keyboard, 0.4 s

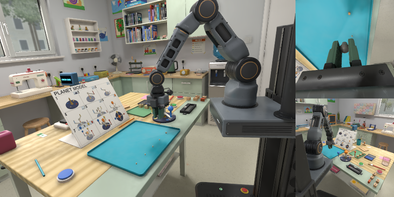R 29 320 775, -1 100 -1, 85 0 -52, 18. Base. Camera 437, -2 28 96, 100 8 0

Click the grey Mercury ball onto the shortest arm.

> d40 r21 w105 e8 x18
